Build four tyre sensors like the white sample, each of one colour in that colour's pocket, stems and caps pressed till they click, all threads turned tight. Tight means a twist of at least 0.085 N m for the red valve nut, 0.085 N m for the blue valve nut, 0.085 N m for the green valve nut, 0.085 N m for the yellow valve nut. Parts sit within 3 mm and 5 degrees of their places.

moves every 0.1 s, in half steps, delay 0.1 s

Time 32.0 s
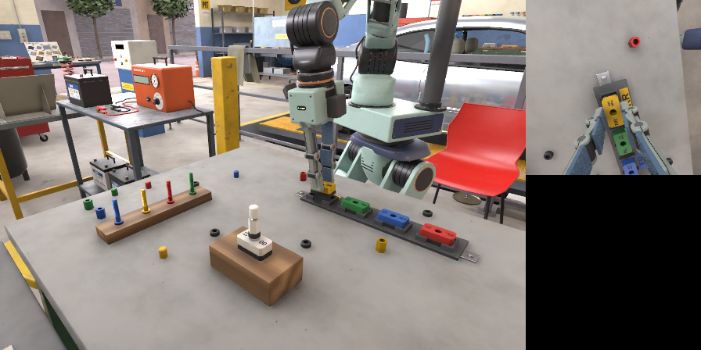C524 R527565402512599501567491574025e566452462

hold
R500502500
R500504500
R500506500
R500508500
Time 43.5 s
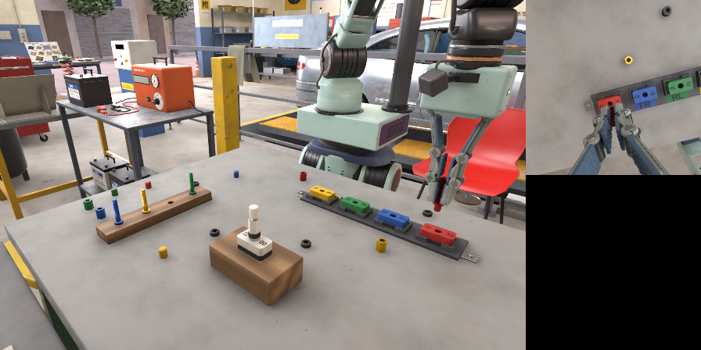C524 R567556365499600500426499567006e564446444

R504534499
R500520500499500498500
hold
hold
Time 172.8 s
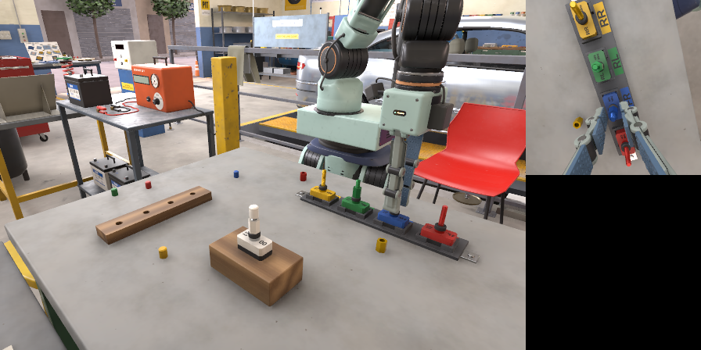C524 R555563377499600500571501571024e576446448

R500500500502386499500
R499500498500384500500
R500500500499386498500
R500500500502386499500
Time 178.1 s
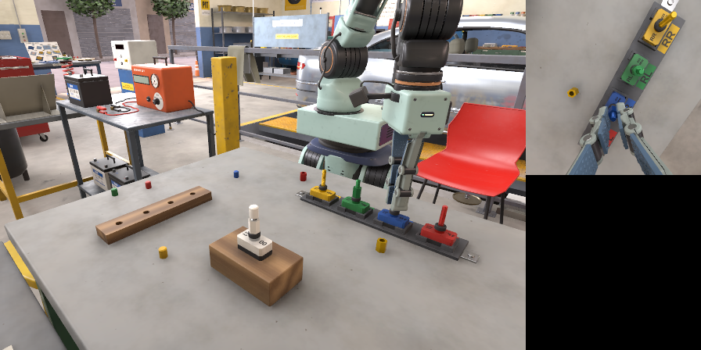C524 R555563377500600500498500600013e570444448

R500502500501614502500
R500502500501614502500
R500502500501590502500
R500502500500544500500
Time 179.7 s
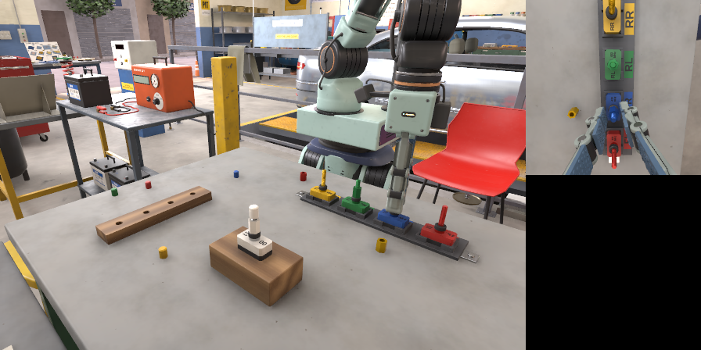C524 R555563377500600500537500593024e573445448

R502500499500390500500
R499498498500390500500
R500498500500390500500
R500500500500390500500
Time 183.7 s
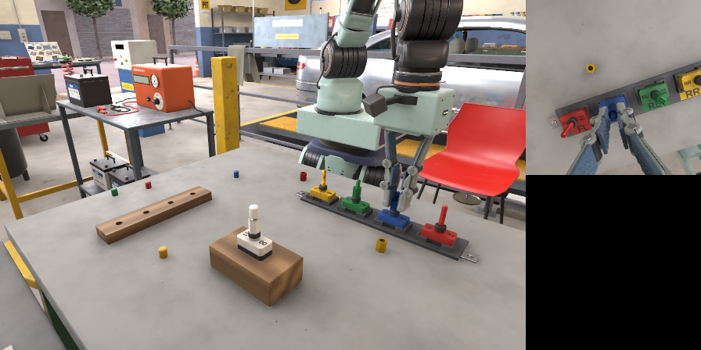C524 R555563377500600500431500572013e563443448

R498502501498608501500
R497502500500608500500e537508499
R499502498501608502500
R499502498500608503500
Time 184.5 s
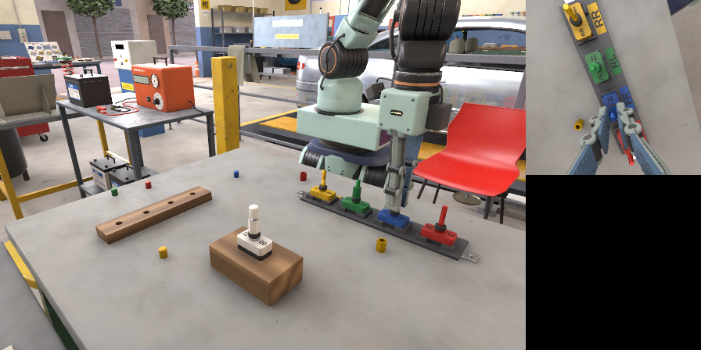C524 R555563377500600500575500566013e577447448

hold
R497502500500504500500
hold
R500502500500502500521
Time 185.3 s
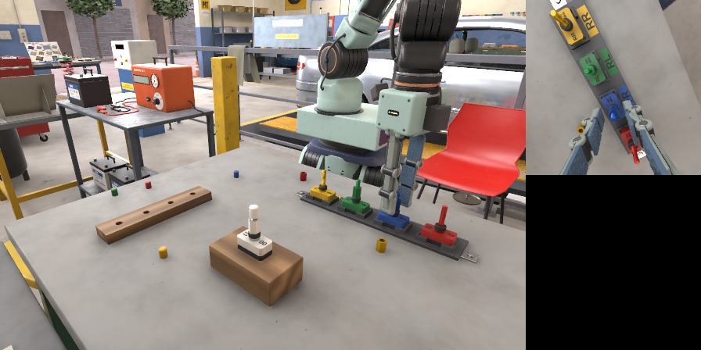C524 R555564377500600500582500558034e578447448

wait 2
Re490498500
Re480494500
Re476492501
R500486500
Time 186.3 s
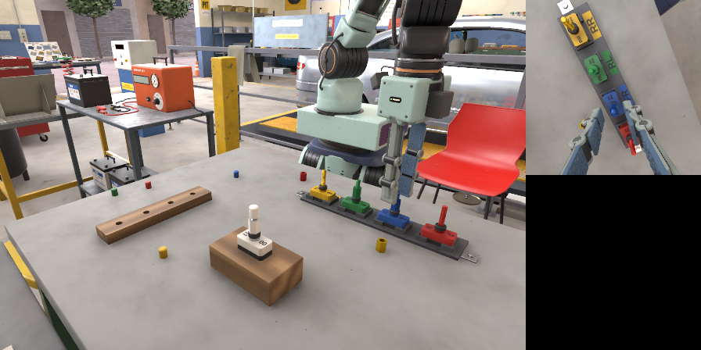C524 R555557378500600500577500563034e573443452

R455460567502408499500
R446482584503404500500
R444496588501404502500
R444506588500404500500
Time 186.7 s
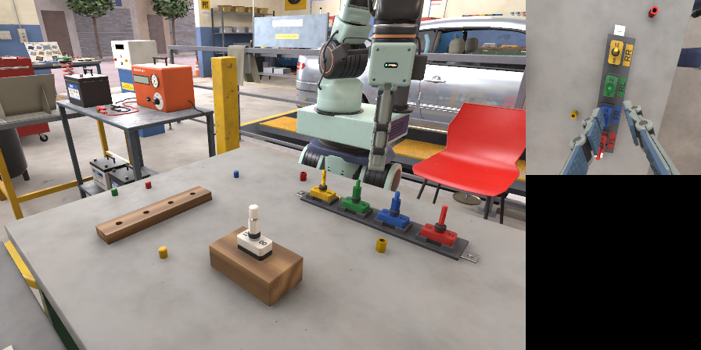C524 R546548390500600500522500598034e563434465

R442512589502404499500
R443518586503404500500
R444524588503402500500
R446532584501402502500
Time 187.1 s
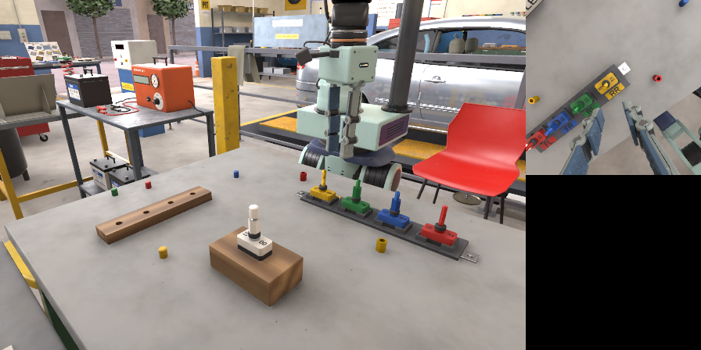C524 R535549407500600499459501591034e554429478

R449540579501404502500
R460550563501404502500
R471560545501404502500
R482560526501424502500
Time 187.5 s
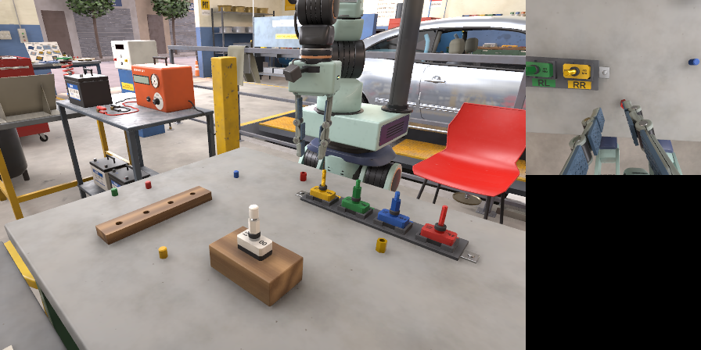C524 R523559426500600499405500532034e551428483

R493554510501454502500
R498544504501478502500
R500532500
R499516498
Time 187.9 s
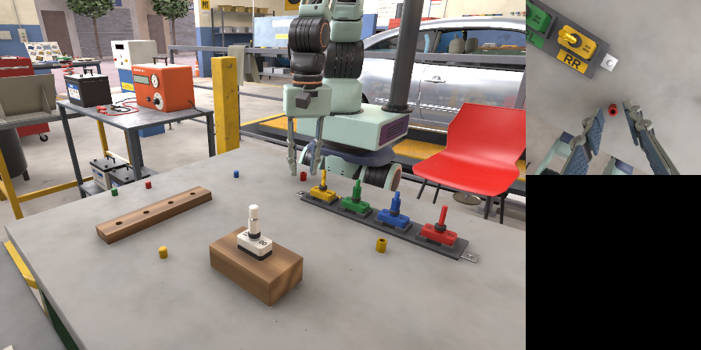C524 R521570430500600500400500494034e548430474

R500506500
hold
hold
R500498500500500500466
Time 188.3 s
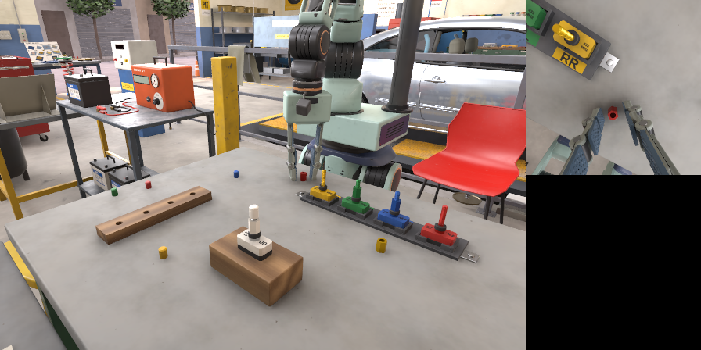C524 R521573430500600500400500493034e548431472

hold
hold
hold
hold
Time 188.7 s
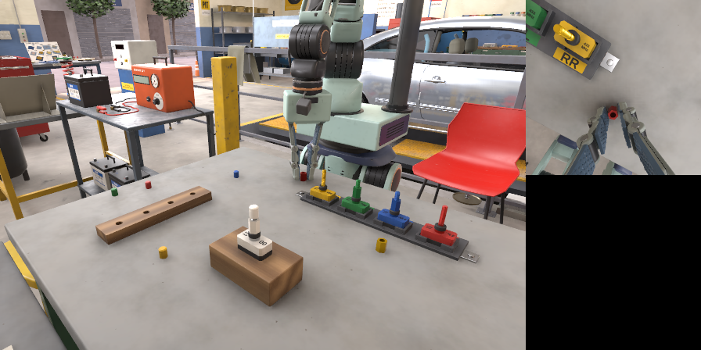C524 R521573430500600500400500493019e548431472

hold
hold
R499488498
R500470497
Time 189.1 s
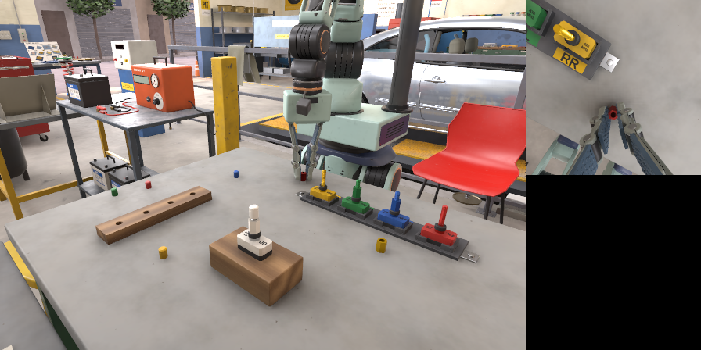C524 R521573430500600500400500493013e548431472

R509450488500480500500
R521438474500450500500
R533438455500430500500
R547444434502420499500
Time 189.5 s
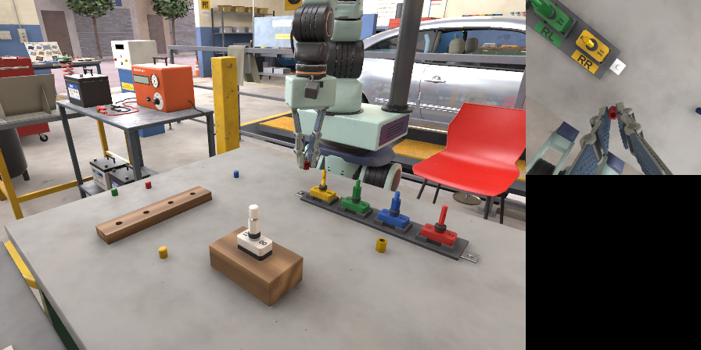C524 R522565428499600500402499482013e549428481

R557454424502416499500
R559464419500416500500
R561470418500416500500e515508463
R561474418499416498500e516512455
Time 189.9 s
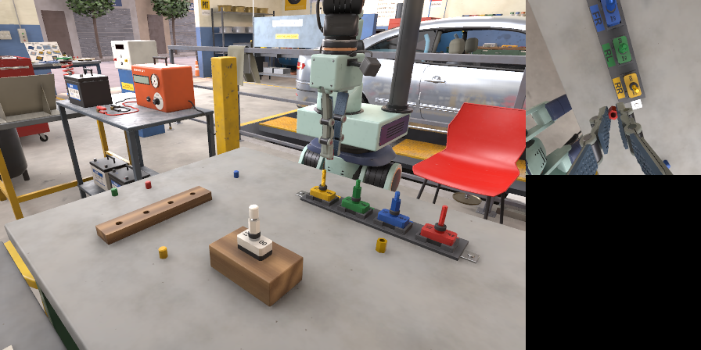C524 R534552411499600500436500423013e551429479

R561476415499416498500
R560478417499418498500
R561478415499416498500
R561480418499418498500
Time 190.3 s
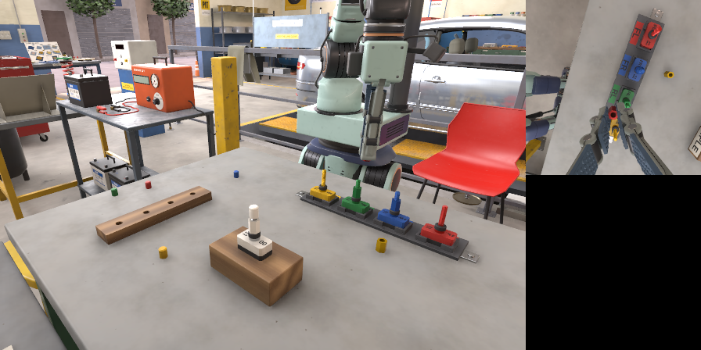C524 R547547393499600500494500400013e554432468

R559484419499418498500
R559490419499416498500
R554504426499416498500
R546520435497416500500
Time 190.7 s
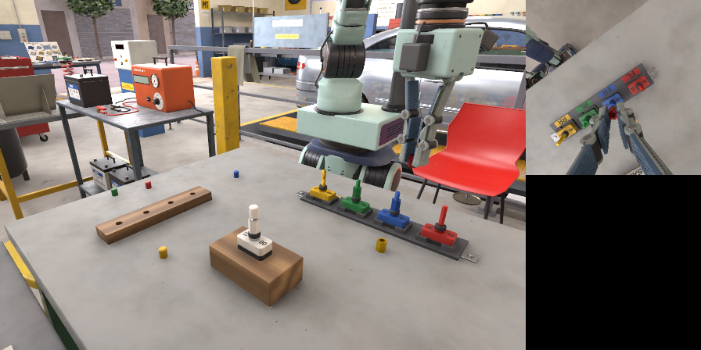C524 R561543375499600501555501416013e555438455

R532532453497428500500
R518540474497448500500
R507540490499470498500e504514482
R502532499e506508491
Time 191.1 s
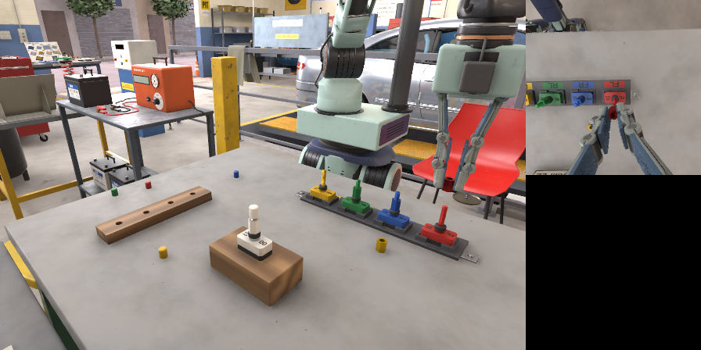C524 R568549365499600500590501456013e555446444

R501518502
hold
hold
hold
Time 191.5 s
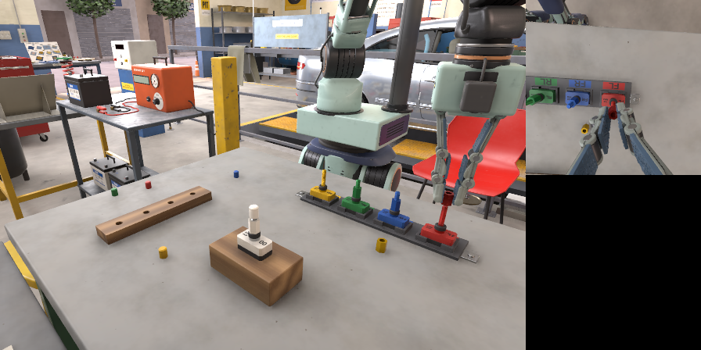C524 R569554364500600500592500460013e555447443

R500502500
R500506500
R500512500
R500520500
R498532501
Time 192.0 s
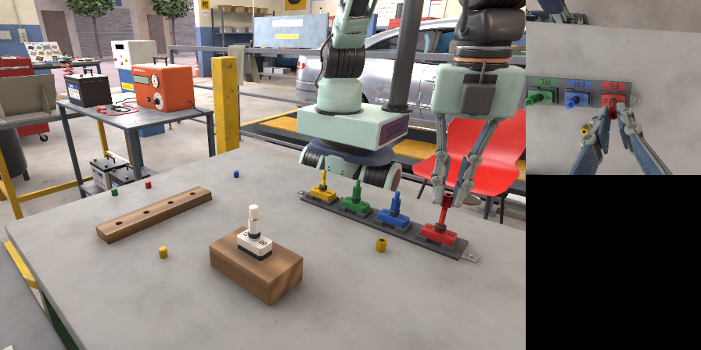C524 R569555364500600500591500460013e555447442

R498540501498500501500
R500532500
R500516500500508500500
R500506500500548500500
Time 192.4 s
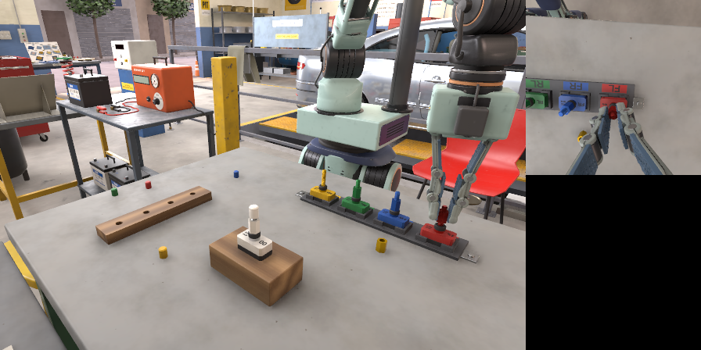C524 R568562365499600500591501460013e555449440

R500504500500592500500
R500504500500612500500
R500504500500616500500
R500504500500616500500e540502502
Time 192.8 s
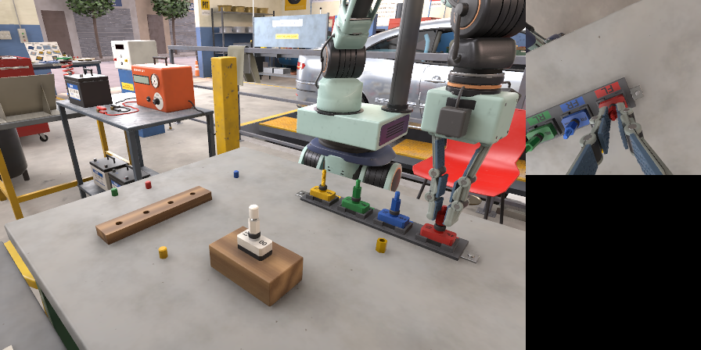C524 R568563365500600499555500417013e559449440

R502504499500616500500
R502504499500616500500
R502504499500616500500
R500504500500616500500
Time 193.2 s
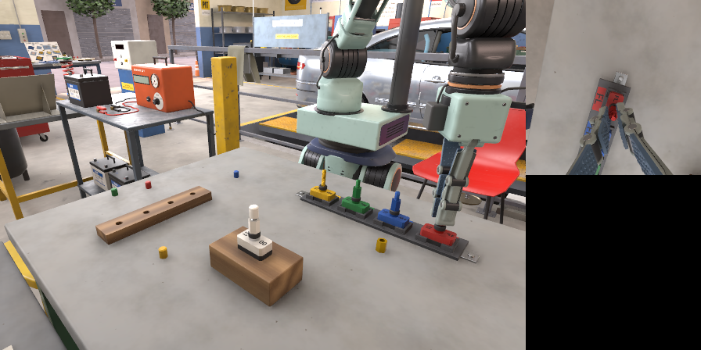C524 R568563365500600499472499404013e566449441

R500504500500618500500
R500504500500618500500e538510501
R499504498500616500500
R499504498500616500500
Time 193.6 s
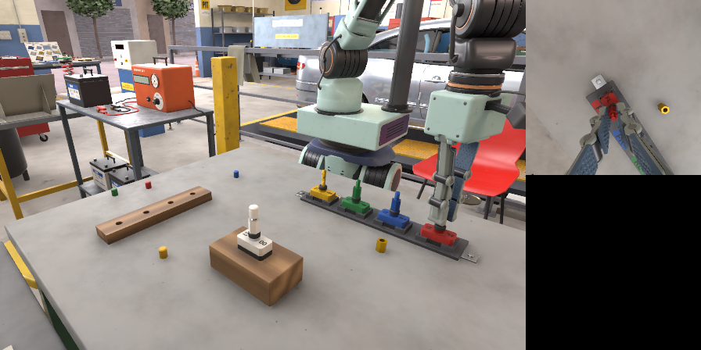C524 R568563365499600500408499460013e573451442

R499504498498618501500
R500504500498618501500e540512502
R499504498498616501500
R499504498500614500500
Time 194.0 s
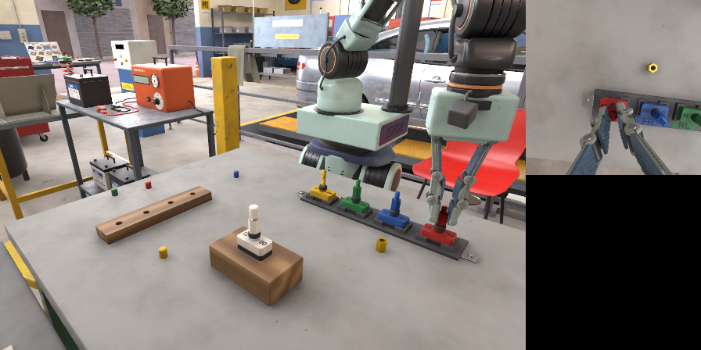C524 R569563365499600500411499545013e580453442

R499504498500616500500
R500504500498618501500e541520501
R500504500498616501500
R498504501498616501500
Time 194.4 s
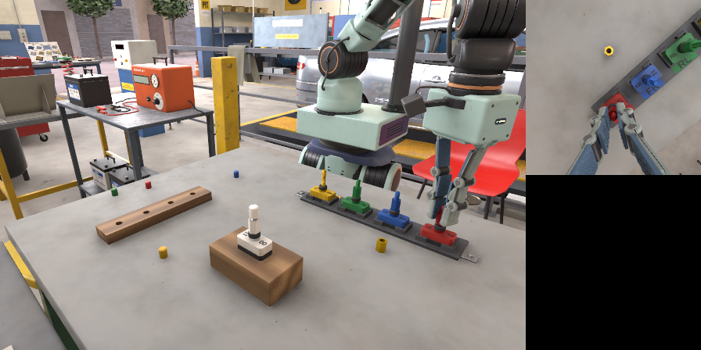C524 R569563365500600500476500597013e588456442

R498504501500618500500
R500504500500616500500e539528498
R500504500501608502500
R500504500500568503500
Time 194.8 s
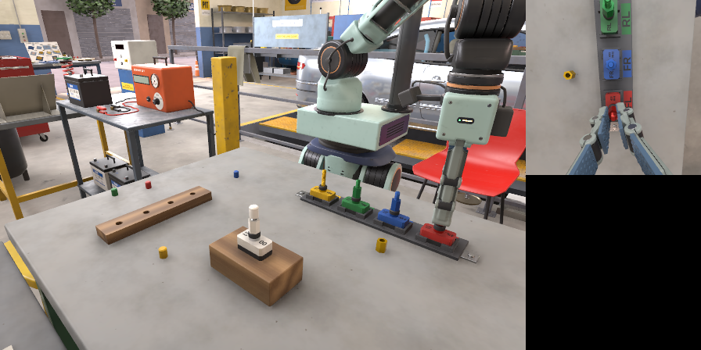C524 R569563365500600500559500581013e595461442

R500504500498524501500
hold
hold
R500504500501500502511
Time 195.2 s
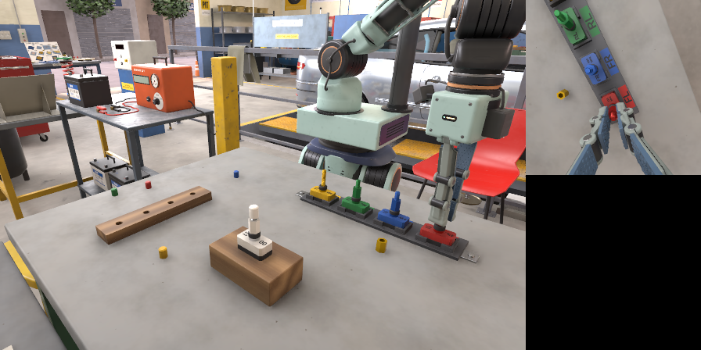C524 R569563365500600499581501559013e597463442

hold
R502502499500500500500
hold
R500498500500474500500
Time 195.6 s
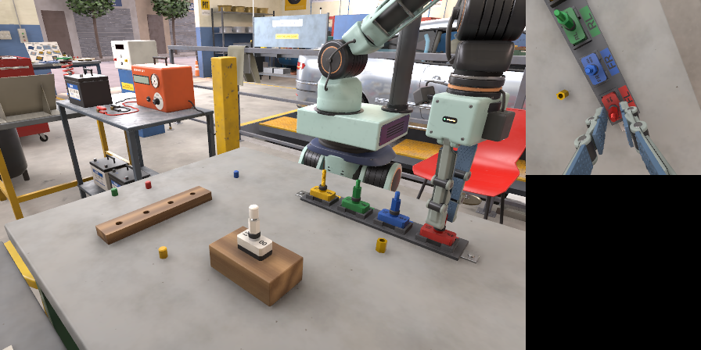C524 R568563365499600500581501559024e598463442

R500500500500428500500
R499500498500396500500
R498498501502386499500e469480499
R500498500502384499500
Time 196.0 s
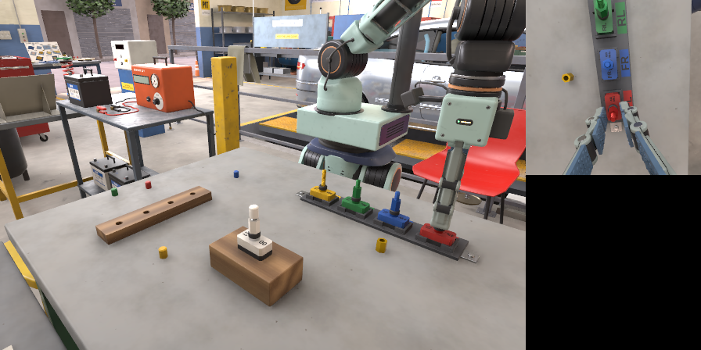C524 R569563365499600500555501584024e594460442

R500500500500384500500
R499498498500384500500
R500500500500384500500e469484499
R500500500500386500500
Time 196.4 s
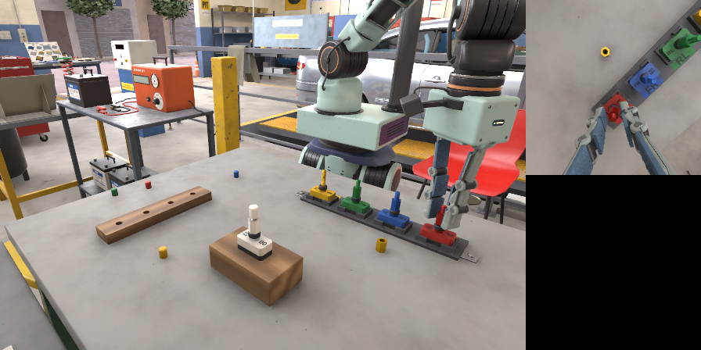C524 R568563365499600500461500592024e586456442

R501500502502386499500
R500500500502386499500
R500500500500386500500e470490500
R500498500500386500500
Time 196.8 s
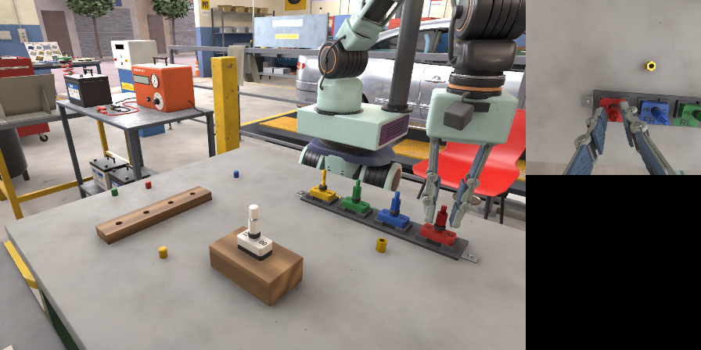C524 R568563365499600500408499539024e579453442

R500498500500386500500
R499500498500384500500
R500502500500384500500e472494496
R500500500502386499500
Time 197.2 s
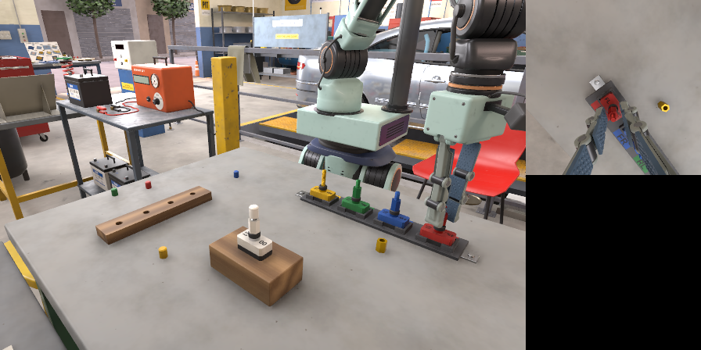C524 R568563364499600500417499445024e572451442

R500498500502388499500
R500500500500386500500
R500500500500384500500e473496501
R500500500500386500500
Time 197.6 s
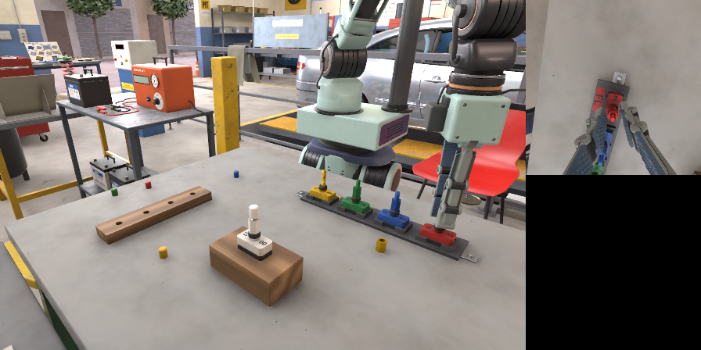C524 R568563364499600500488500401024e565450441

R500500500500386500500
R500500500500384500500
R500500500500386500500e473502498
R500500500502412499500
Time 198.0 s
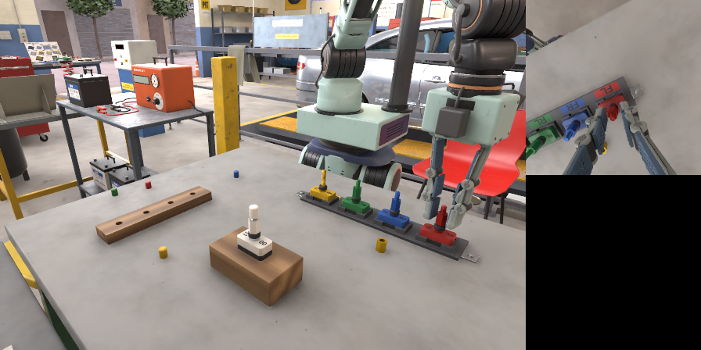C524 R568563364499600500560500420024e558449440

R501500502502458499500
hold
hold
hold
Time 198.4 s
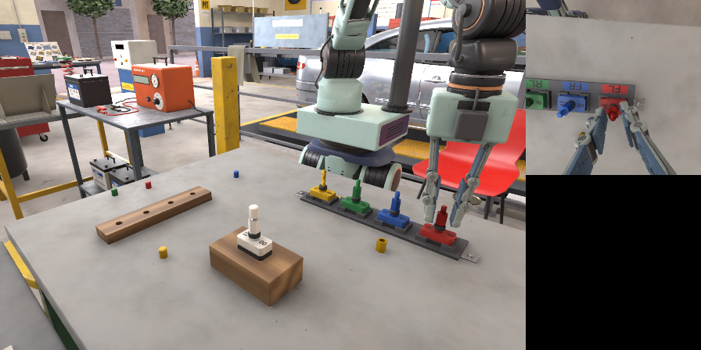C524 R568563365499600500592501460024e555450440

R500500500500500500476
hold
hold
hold
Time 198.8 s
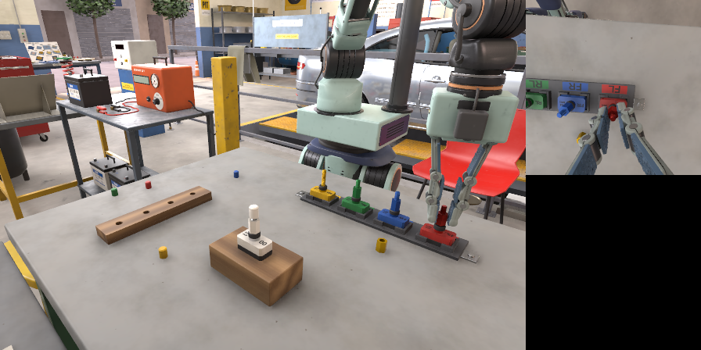C524 R568563365499600500592501460014e555450440

hold
hold
R500500500500526500500
R500500500500572500500
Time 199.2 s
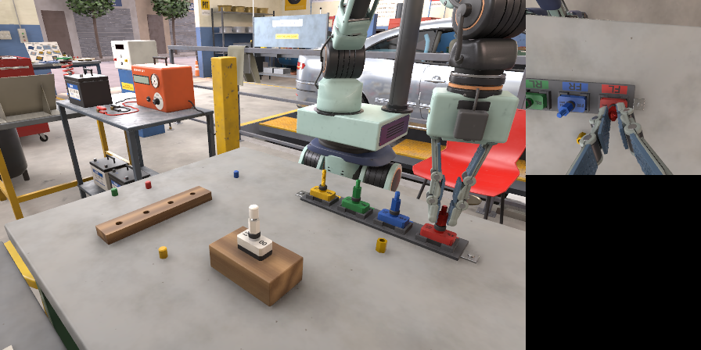C524 R568563365499600500591501458013e555450440

R499500498498604501500
R499500498498614501500
R500500500500616500500e536500505
R500500500500614500500
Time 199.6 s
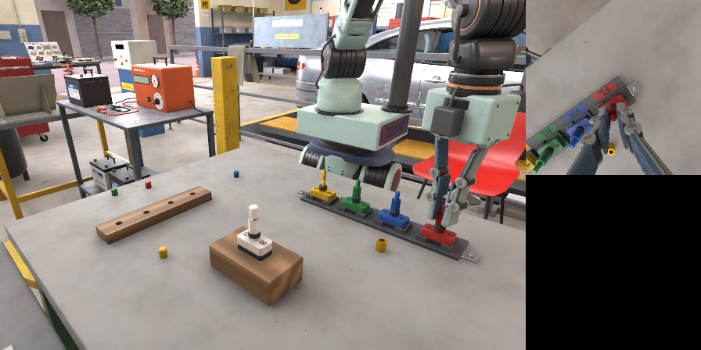C524 R568563365499600500545500411013e560449440

R500502500500614500500
R500502500500614500500
R500500500501616502500
R500502500501616502500e538506501
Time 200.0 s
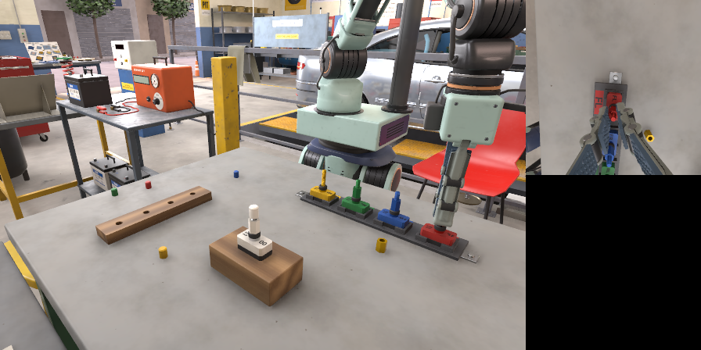C524 R569563365500600500452500413013e567450441

R500502500500614500500
R500502500498614501500
R500502500501614502500
R500502500500614500500e536512500
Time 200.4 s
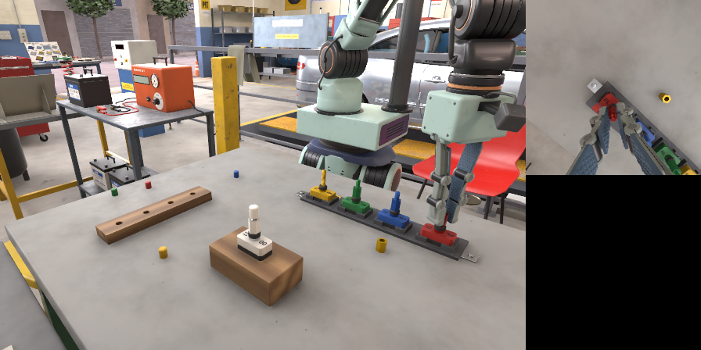C524 R569563365499600500402499481013e574451442

R500502500500616500500
R500502500500616500500
R500502500500614500500
R500502500500614500500e538518501
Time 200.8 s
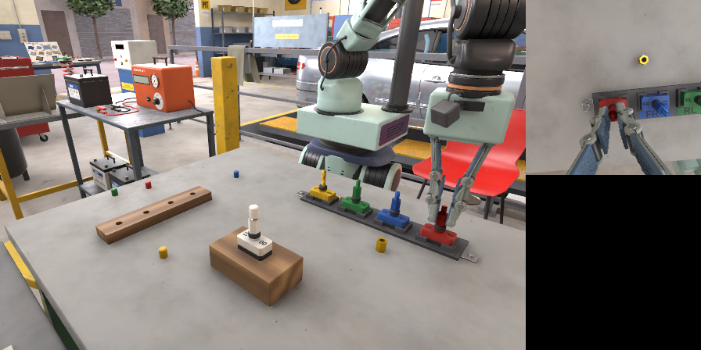C524 R569563365500600500423500563013e581453442

R500502500501614502500
R500502500501614502500
R500502500500614500500
R500502500498616501500
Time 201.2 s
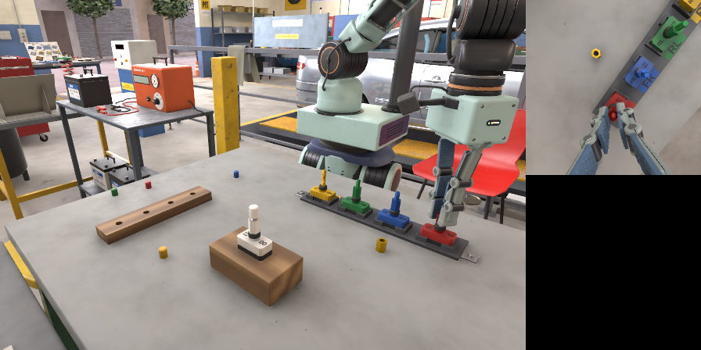C524 R569563365500600500499500600013e589457442

R500502500498614501500e538524501
R500502500500616500500
R500502500500590500500
R500502500501542502500
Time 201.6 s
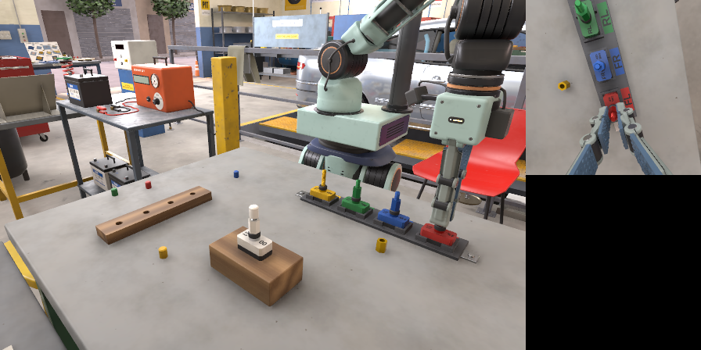C524 R569563365500600500568500573013e596462442

hold
R499502498500500500500
hold
R500502500500500500511
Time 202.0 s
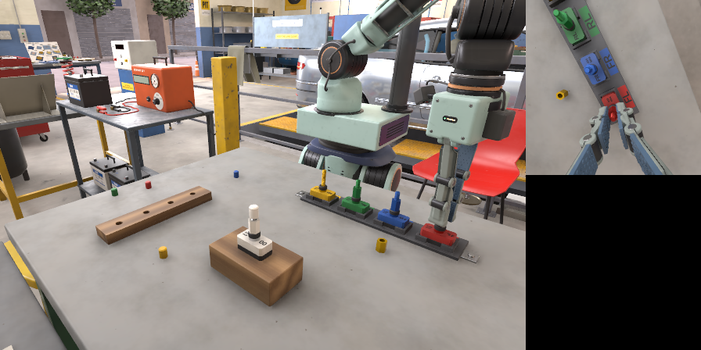C524 R569563365500600500581500559013e597463442

hold
hold
hold
R500500500500474500500
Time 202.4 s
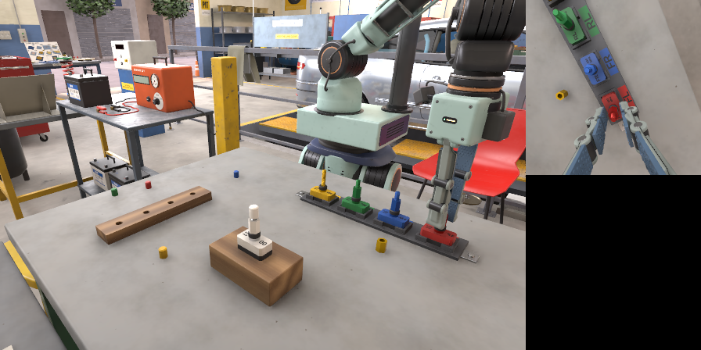C524 R569563365500600500581500559024e597463442

R500500500500428500500
R499498498500396500500e476480501
R499498498500384500500
R500500500500386500500
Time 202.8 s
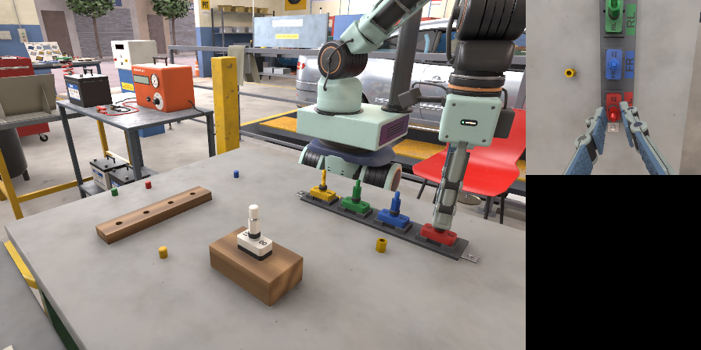C524 R569563365499600500536500593024e594460442

R498500501500384500500
R500500500500386500500e468482501
R500500500502384499500
R500500500502384499500
